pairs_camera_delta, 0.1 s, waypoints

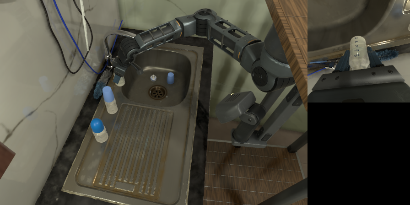R -181 -132 1107, -36 45 82, -29 78 -56, 51. Camera 868, 0 -59 -81

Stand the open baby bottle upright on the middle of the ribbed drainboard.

position x=+3 y=-1 z=-6 rotation rx=+0.3 ry=+0.2 rz=+0.3 grip=-5
